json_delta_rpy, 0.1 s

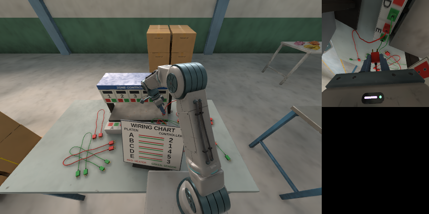R 520 144 215, -14 -40 -91, 89 35 -29, 24. Base. Camera 5 151 767, 71 1 -70, 1 -100 0

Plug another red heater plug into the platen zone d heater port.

{"arm": {"position": {"x": 0.2, "y": 22.6, "z": -5.6}, "rotation": {"roll": -3.5, "pitch": -3.4, "yaw": -2.2}, "grip": 0.00}}
